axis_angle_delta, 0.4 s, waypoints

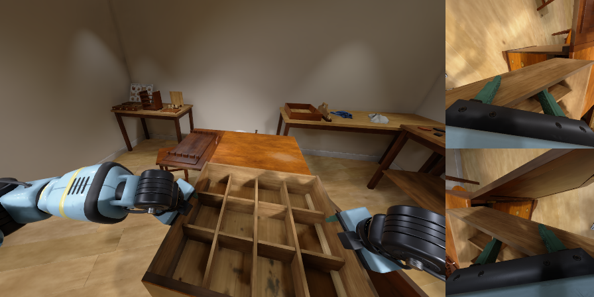R 494 -243 940, 50 0 -87, -81 -36 -47, 75. L 493 207 940, 49 0 -87, 81 -36 46, 75. Base. Head 13 30. Camera 198 20 1353, 85 19 -50, 22 -98 0

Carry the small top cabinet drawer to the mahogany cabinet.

right position: 1.5 0.1 -8.0; rotation: 0.49 -0.03 -0.87 8.9; gripper: 3.6
left position: 1.5 -0.2 -8.1; rotation: -0.49 -0.05 0.87 8.8; gripper: 3.8
base: 0.0 0.0 0.0
